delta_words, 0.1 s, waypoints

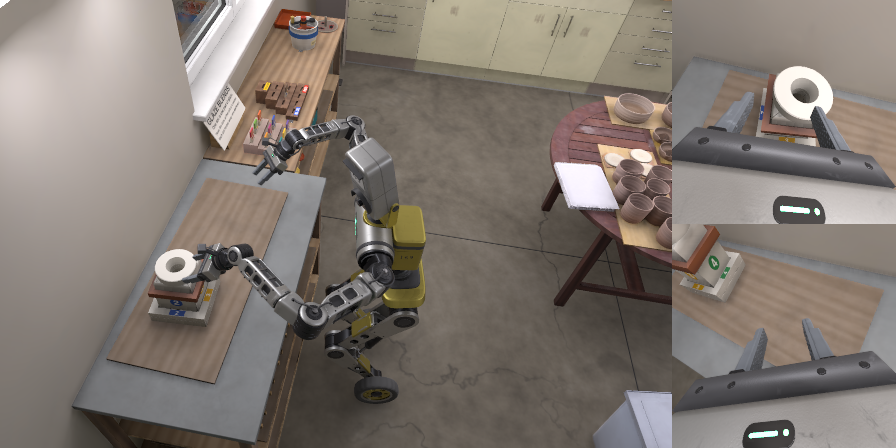R -241 1369 1419, -67 67 -31, -42 0 91, 50. L -399 1313 934, -81 57 14, 17 0 98, 80. Base. Camera 1613, 3 75 66, 100 -4 0

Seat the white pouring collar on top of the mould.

done
